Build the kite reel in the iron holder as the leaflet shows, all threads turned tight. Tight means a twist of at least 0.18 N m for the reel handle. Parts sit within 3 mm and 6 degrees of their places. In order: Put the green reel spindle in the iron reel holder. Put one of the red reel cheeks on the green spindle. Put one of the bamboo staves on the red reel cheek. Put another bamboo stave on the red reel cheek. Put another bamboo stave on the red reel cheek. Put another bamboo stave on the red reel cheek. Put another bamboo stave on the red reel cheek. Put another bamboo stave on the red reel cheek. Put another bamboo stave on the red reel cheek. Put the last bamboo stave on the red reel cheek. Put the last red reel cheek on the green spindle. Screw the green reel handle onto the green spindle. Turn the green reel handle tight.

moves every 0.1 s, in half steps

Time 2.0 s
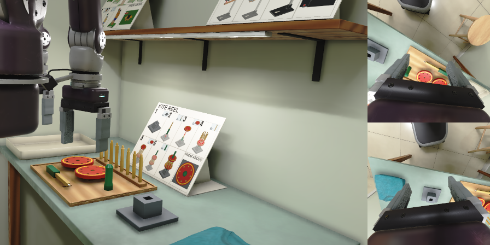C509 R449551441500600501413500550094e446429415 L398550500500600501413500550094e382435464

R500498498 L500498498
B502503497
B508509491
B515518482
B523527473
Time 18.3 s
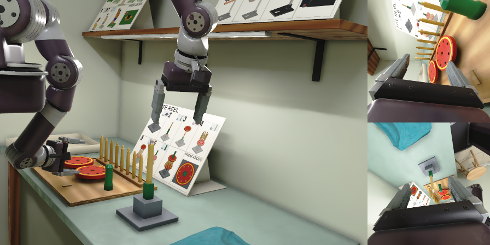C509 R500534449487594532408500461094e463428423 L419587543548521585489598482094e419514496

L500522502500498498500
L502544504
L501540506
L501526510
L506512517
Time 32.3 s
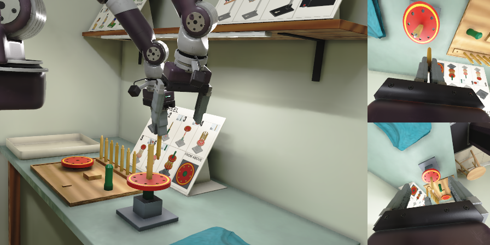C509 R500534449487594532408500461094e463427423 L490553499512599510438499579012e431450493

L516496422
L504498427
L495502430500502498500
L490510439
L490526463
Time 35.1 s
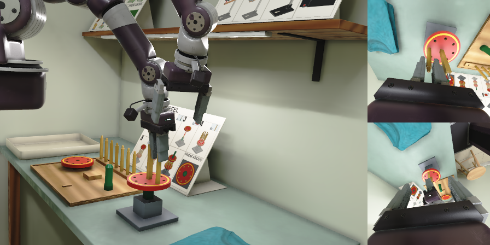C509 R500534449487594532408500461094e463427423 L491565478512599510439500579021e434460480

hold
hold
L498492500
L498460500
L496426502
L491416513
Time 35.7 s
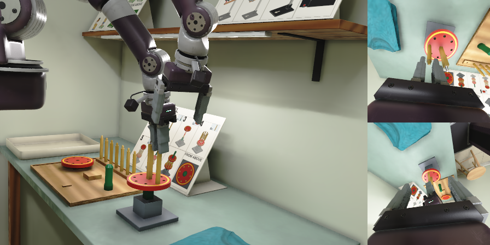C509 R501534449487594532408500461094e463427423 L491557478513599510439500579020e432454480

L487426530
L478458561
L471492585500500502516
L468516594
L468528594500498500500
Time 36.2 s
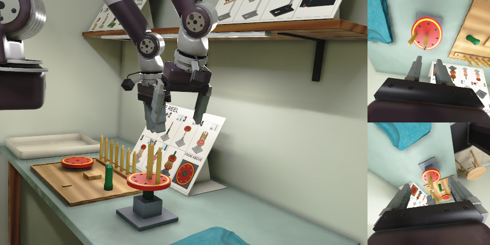C509 R500534449487594532408500461094e463427424 L485550495512599510439500579036e428445490

L469534590
L469538588
L469540590
L469540590
L471540589
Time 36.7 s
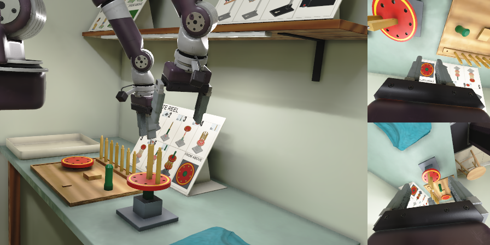C509 R500534449487594532408500461094e463427423 L478560520512599509439500579036e428449505

L471540589
L471540589
L471540587
L469540590
L469540586
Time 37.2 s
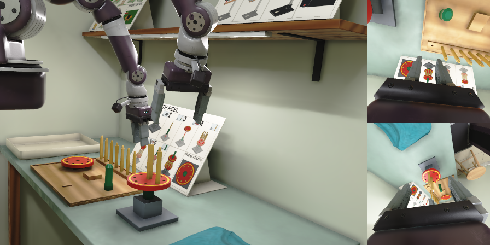C509 R500534449487594532408500461094e463427423 L470572544512599510439500579036e427458522

L469536570
L471528549
L481516526
L493504509500500500500
hold
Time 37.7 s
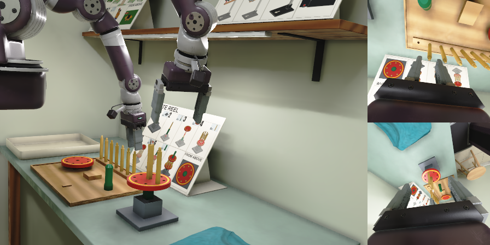C509 R500534449487594532408500461094e463427423 L465579556512599510439500579036e424464530

hold
hold
L498522502
L498546504
L498554504
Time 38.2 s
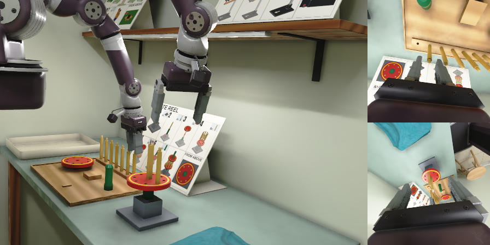C509 R500534449487594532408500461094e463427423 L465584556512599510439500579036e425469530

L498546502
L498526500
hold
hold
L498498498500500498464
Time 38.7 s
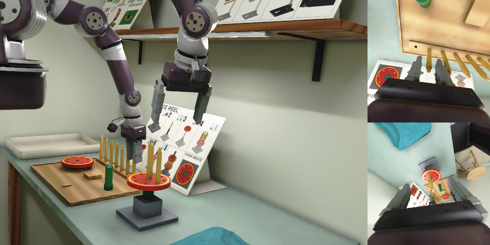C509 R500534449487594532408500461094e463427423 L465590556512599510439500579036e426475531

hold
hold
hold
L498490500
L498454498
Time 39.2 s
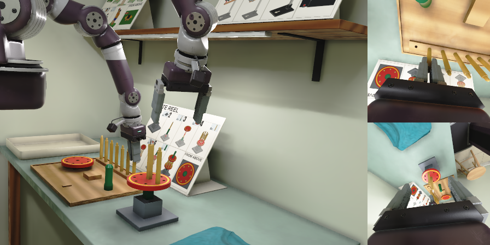C509 R500534449487594532408500461094e463427423 L465590556513599509439500579012e426474531

L501418492
L512416463
L523434435
L532448418500500502500
L537456410
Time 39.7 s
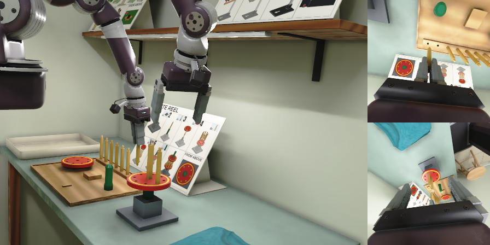C509 R500534449487594532408500461094e463427423 L470571544513599510438500579012e426458521

L537460410
L535460410
L535460408
L535460408
L535460410
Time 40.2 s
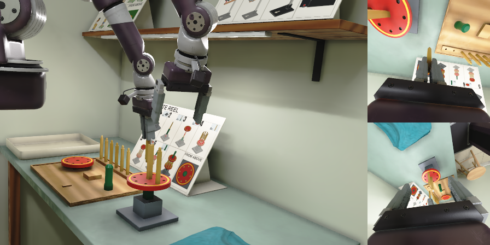C509 R500534449487594532408500461094e463427423 L480561519512599510438500579012e429451505

L535460410
L535468412500502500500
L534476418
L528486425
L525492431
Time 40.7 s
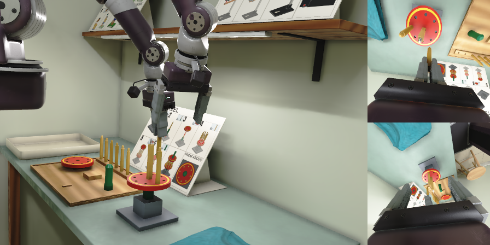C509 R500534449487594532408500461094e463427423 L490553497512599511439499579012e431450491

L523500435
L522508443
L512526463
L504540483
L500528498
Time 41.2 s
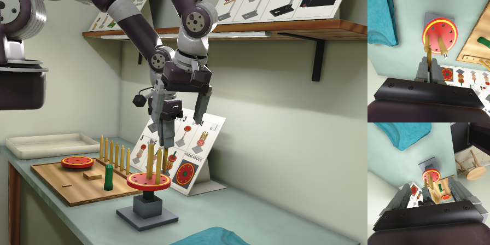C509 R500534449487594532408500461094e463427424 L495559484512599510439499579012e434458484

L496508502
hold
hold
hold
hold
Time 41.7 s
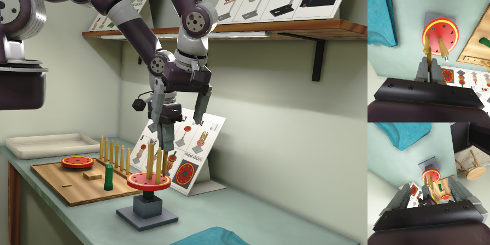C509 R500534449487594532408500461094e463427423 L495560484512599510439500579012e435459484

hold
hold
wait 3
L498506502
L498514504
L498516502
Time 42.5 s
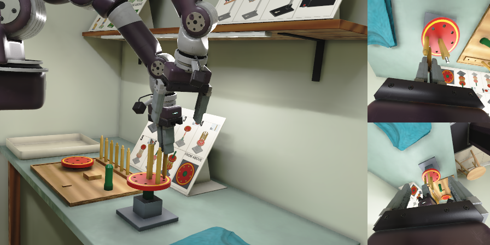C509 R500534449487594532408500461094e463427423 L495562485512599510439500579012e435460484

L498516500
L496514500
L496512500
L496506500
hold
